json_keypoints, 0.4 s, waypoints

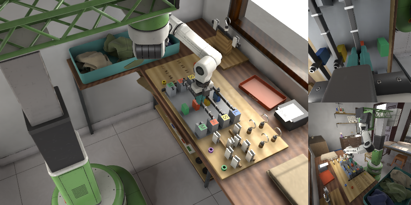R 597 1 111, 0 0 -100, -100 0 0, 9. Base. Camera -27 -802 1223, 28 60 -75, 90 -44 -2
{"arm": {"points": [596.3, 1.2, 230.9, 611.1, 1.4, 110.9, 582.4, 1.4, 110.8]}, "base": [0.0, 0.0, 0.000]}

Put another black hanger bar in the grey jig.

{"arm": {"points": [596.6, 1.4, 225.2, 607.0, 1.5, 105.3, 587.0, 1.5, 105.2]}, "base": [-0.1, 0.0, 0.000]}
